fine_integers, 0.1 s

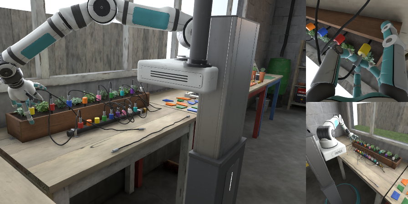R 644 383 159, 42 -51 -75, 78 63 1, 9, tips 0 -12 131, 89 -29 145, 7 12 132, -6 10 131, -89 -29 145. Base. Camera -383 826 455, 59 -77 -25, -78 -62 5
64363,38315,15916,10604,22228,-3891,902,0,-1163,13110,8949,-2927,14511,663,1246,13229,-575,1029,13100,-8931,-2905,14490,0,0,0

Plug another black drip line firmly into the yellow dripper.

64343,38285,15379,10602,22236,-3897,0,0,-469,12716,8940,-2934,14517,369,451,12641,-81,438,12624,-8969,-2896,14493,-6,-1,0
